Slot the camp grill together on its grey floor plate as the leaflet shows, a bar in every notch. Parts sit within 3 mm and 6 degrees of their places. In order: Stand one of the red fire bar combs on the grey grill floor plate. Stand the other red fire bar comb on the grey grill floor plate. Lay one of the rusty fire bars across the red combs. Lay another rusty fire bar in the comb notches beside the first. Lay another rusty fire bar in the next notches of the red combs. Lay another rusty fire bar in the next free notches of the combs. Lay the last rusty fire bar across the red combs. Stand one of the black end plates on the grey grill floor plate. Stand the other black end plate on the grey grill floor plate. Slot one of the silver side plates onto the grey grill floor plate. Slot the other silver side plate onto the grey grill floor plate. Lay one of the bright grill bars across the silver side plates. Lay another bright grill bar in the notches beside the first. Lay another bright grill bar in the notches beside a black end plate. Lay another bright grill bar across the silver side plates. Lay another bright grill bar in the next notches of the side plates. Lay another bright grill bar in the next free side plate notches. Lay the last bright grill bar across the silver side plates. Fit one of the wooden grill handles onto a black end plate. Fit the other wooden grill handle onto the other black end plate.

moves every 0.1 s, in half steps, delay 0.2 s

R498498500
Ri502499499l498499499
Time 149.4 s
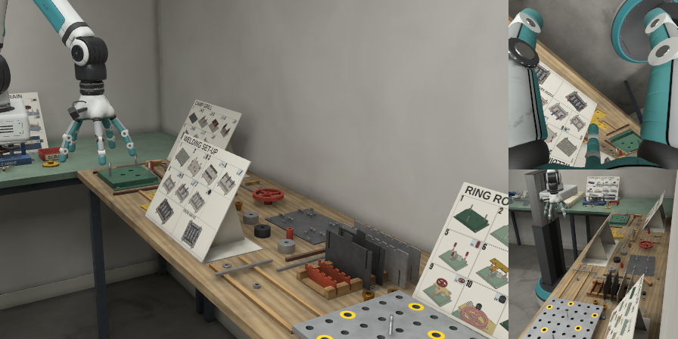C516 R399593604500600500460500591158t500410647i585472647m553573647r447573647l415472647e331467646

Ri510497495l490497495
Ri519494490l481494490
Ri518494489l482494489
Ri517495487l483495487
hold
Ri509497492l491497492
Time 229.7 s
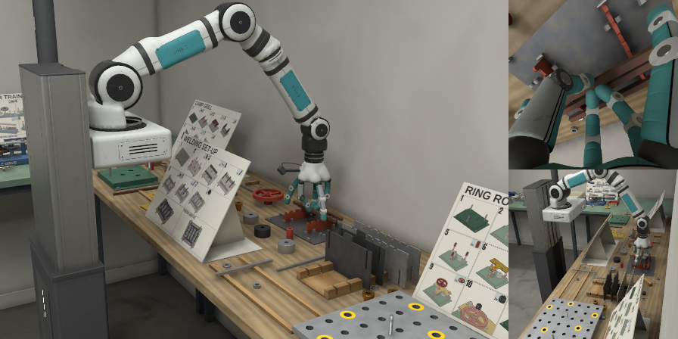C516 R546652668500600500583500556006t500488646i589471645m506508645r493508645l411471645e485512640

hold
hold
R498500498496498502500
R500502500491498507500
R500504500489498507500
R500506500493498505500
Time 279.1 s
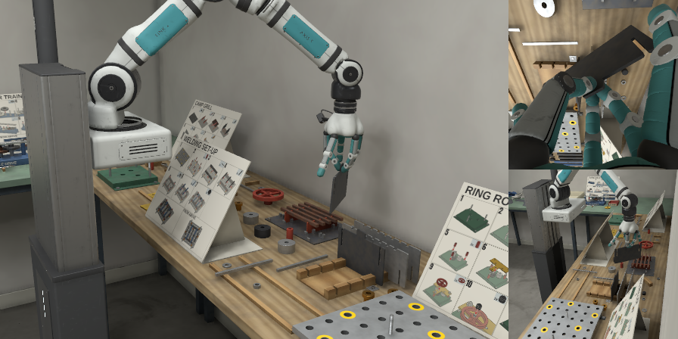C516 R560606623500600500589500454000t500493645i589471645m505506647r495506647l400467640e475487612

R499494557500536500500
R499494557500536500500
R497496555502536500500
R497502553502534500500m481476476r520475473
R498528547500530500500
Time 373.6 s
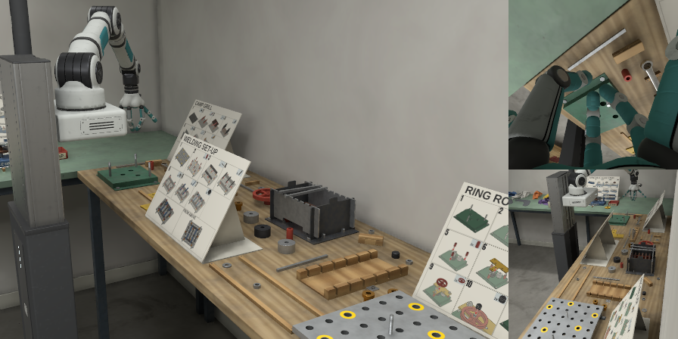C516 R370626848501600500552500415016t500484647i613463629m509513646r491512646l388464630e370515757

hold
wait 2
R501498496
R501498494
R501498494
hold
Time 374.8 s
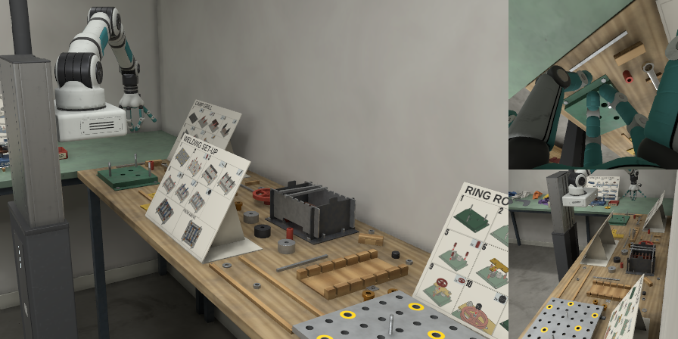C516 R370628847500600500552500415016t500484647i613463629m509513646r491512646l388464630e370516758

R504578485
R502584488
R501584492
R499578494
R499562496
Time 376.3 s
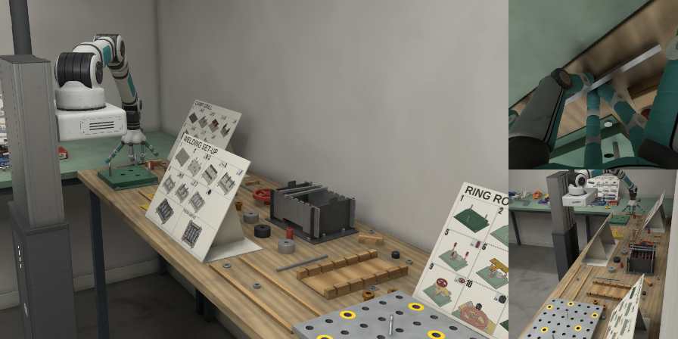C516 R371664845500600500551500414009t500489647i613463629m507510647r492510647l389464631e370538764

Rt500509494i498501502m495493495r505493495l499500499
Rt500518487i494502505m490486489r510487489l502500502
Rt500524482m487482485r513482485l505501504
Ri494502505l506502505
Rt500522484i494502505l506502505
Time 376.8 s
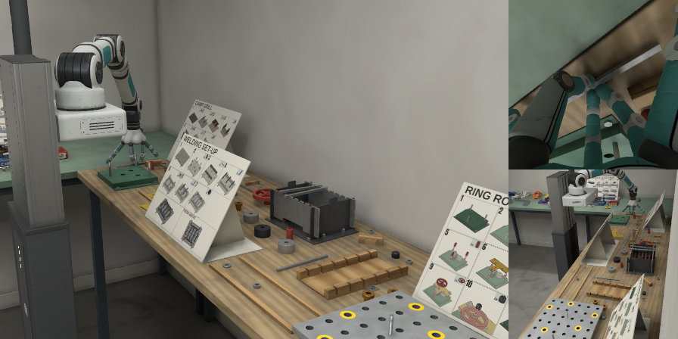C516 R371664845500600500551500414004t500491645i608465633m506509646r494509646l392465634e370538764

Rt500517487i494502505r511485487l506502505
Rt500518487i494502504l504501503
Ri494502504
R499500496i493502504
R499496496i493502504
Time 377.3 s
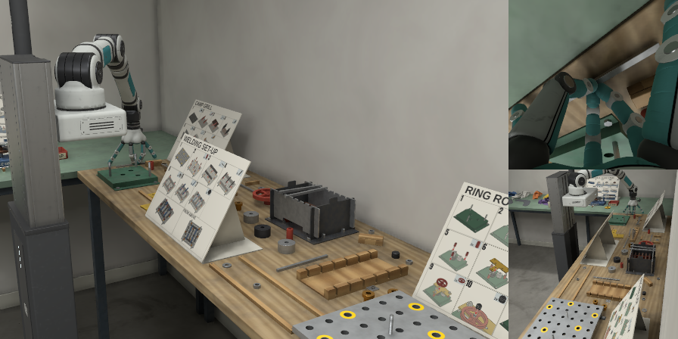C516 R371664845500600501551500414000t500495643i599468640m506507645r494507645l399467639e370538764

R499490496i494502503
R499484496i495502503l501501501
R500470498i496501502
R499454496
R499436496
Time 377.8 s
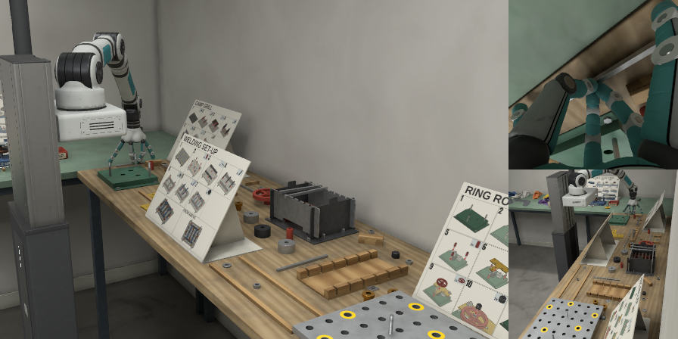C516 R371660845500600500551500414000t500495643i590471645m506507645r494507645l400468640e370535763

R498418498
R505408493
R518404484
R536416469500500502500
R555436455
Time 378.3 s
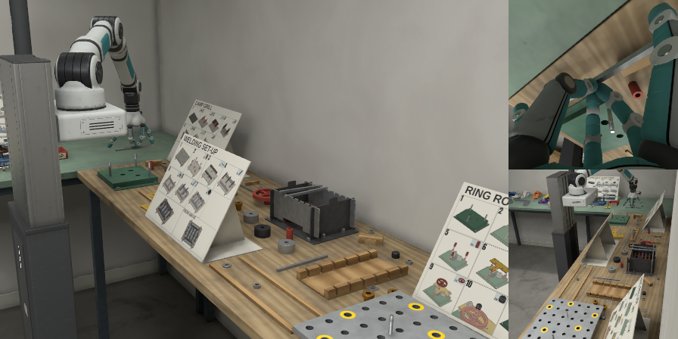C516 R373640843500600501551500414000t500495643i590471645m506507645r494507645l400468640e371518759

R572458445500498502500
R579476442502498502500
R577490442
R570494445
R557496455502498500500
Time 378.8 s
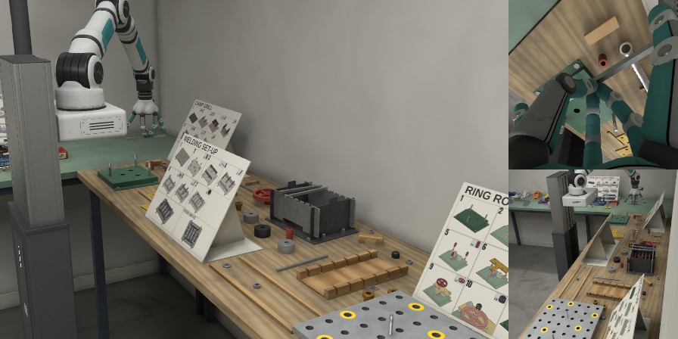C516 R393630828498600502552503415000t500495643i590471645m506507645r494507645l400468640e381502750

R542496466
R525496477500500500500
hold
hold
hold
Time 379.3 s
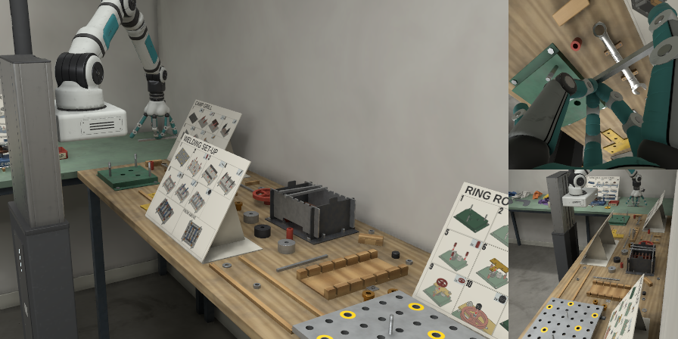C516 R401630822498600503552504415000t500495643i590471645m506507645r494507645l400468640e385498746

B500497500
B500489500
B500479500
B500468500
B500457499
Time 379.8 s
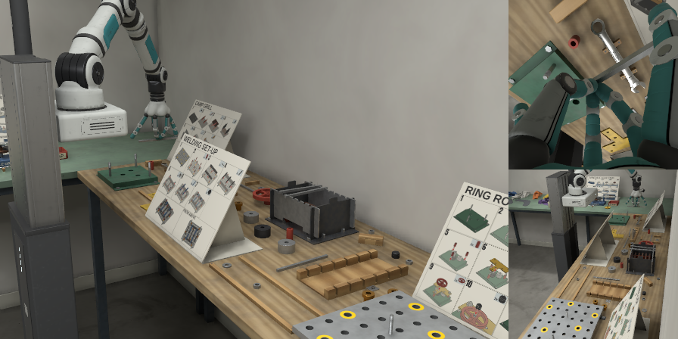C516 R404630817498600503552503415000t500495643i590471645m506507645r494507645l400468640e388498742

B500449499
B501443500
B501438500
B500435499
B500434499
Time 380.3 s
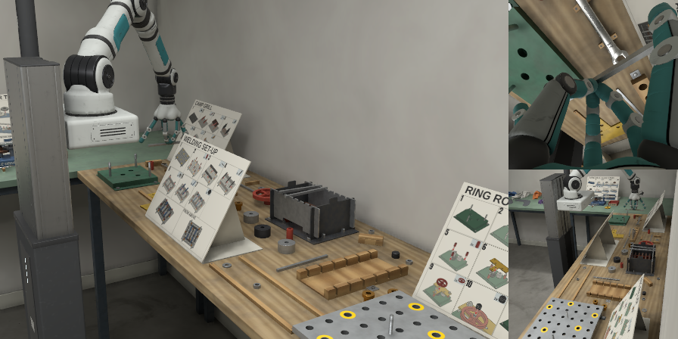C516 R418630794498600503552503415000t500495643i590471645m506507645r494507645l400468640e403498718

B500435499
B500438500
B500442500
B501449499
B500457499
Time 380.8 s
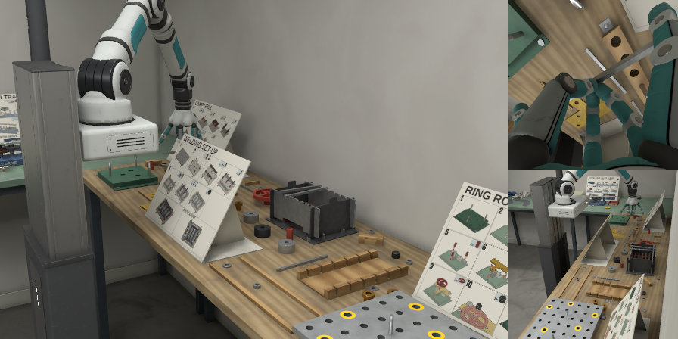C516 R438630762498600503552504415000t500495643i590471645m506507645r494507645l400468640e421498689

B500466500
B500476500
B500488500
hold
hold
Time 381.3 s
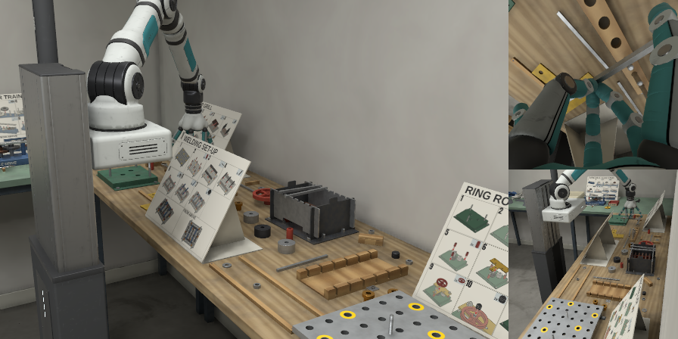C516 R446629750498600503552504415000t500495643i590471645m506507645r494507645l400468640e430498675

hold
hold
hold
hold
hold
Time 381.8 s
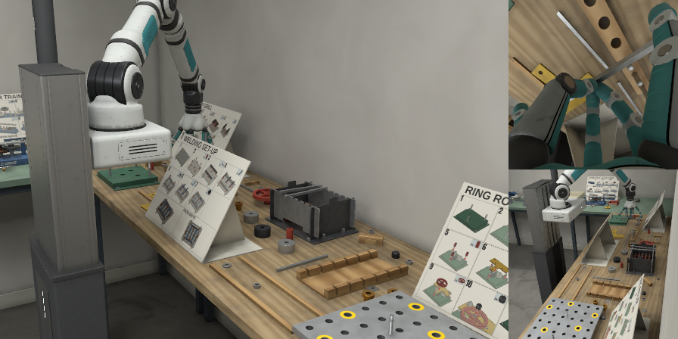C516 R446630751498600503552504415000t500495643i590471645m506507645r494507645l400468640e430498675

hold
R514496486
R533496472
R553494459502500502500
R566494449
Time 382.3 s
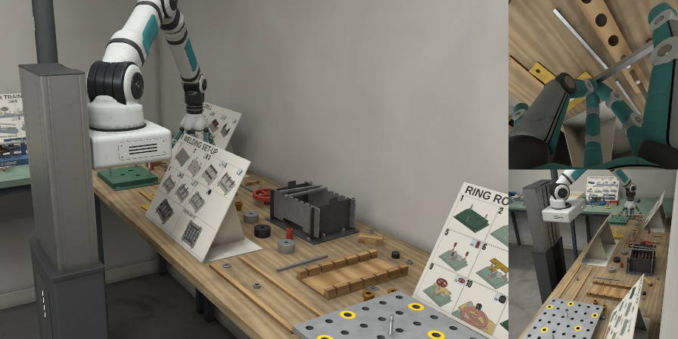C516 R449630748498600503552503415000t500495643i590471645m506507645r494507645l400468640e431497674

R577494440502498502500
R581494437502498502500
R582494435502498502500
R582494435502498500500
R584494435502500500500
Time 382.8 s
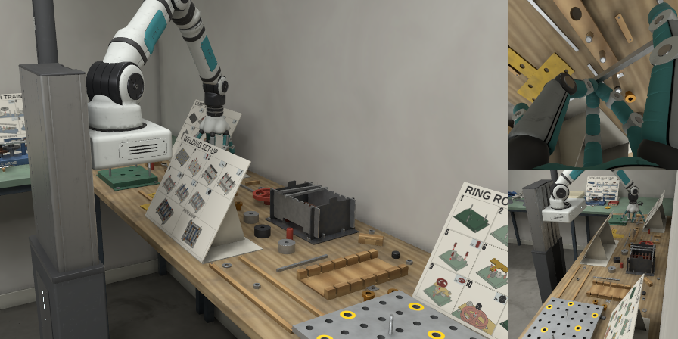C516 R472629731496600506553507416000t500495643i590471645m506507645r494507645l400468640e442492666

R584494435502500502500
R584494435502498502500
R585494437502498500500
R583494437502498500500
R583494437502500502500
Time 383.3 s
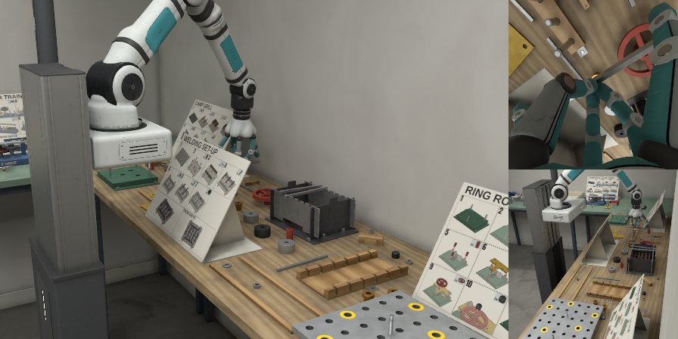C516 R495628714495600508554509416000t500495643i590471645m506507645r494507645l400468640e454490656

R582494435502500502500
R584494435502498500500
R584494435502498500500
R582494435502500502500
R583496437502500502500
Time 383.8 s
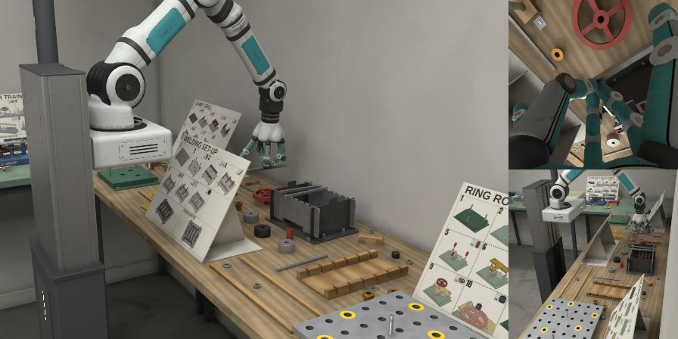C516 R515627698493599510555512417000t500495643i590471645m506507645r494507645l400468640e465491647

R581500437
R566516449502498500500
R546536462
R524542479
R507536493
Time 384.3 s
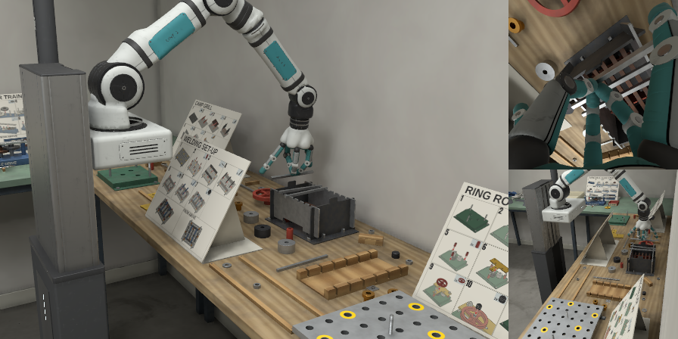C516 R535632684492599512555514418000t500495643i590471645m506507645r494507645l400468640e476497640

R498520498
R498506498
R498498498
hold
hold
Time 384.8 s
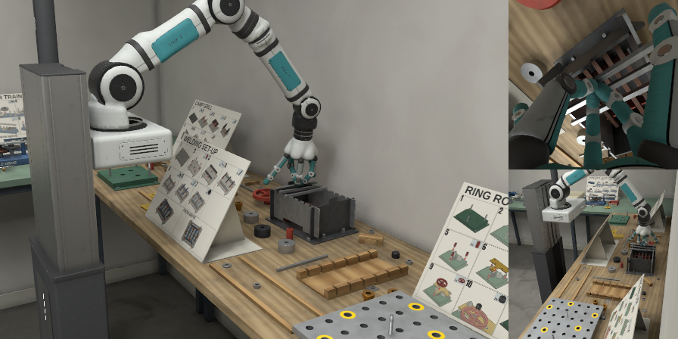C516 R535636683492599512555514418000t500495643i590471645m506507645r494507645l400468640e478501641

hold
R498498500
R498496500
hold
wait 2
R498500498499500496500
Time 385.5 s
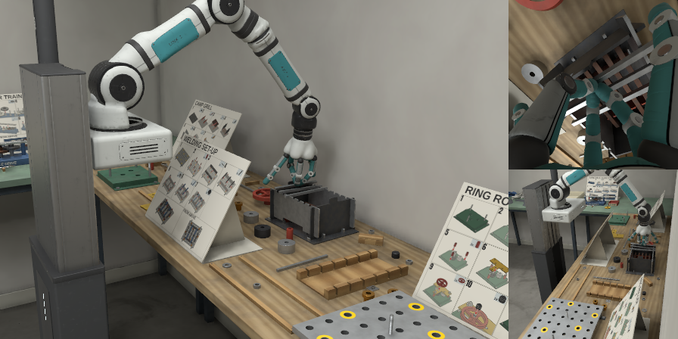C516 R535636684492599512555514418000t500495643i590471645m506507645r494507645l400468640e478501641

R498502498497500494500
R498506498497500494500
R498508496
R498510496
R499508496
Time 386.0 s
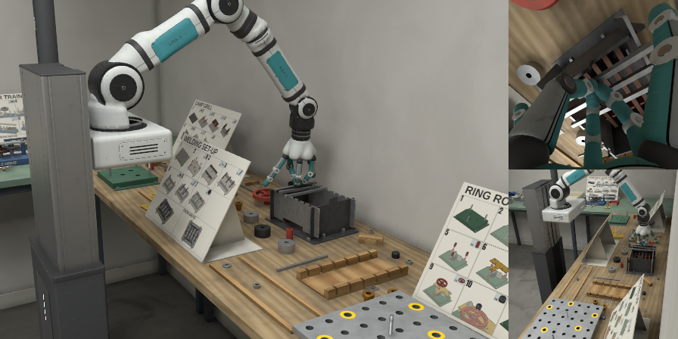C516 R535638684496599510556511418000t500496643i590471645m506507645r494507645l400468640e477501642

R500506498
hold
hold
Rt500515488i502500499m489486488r510486488l499499499
R499502496t500506495i511497494m494493494r506493494l496498497
R499500496t500495502i516495490m500501500r500501500l489496491
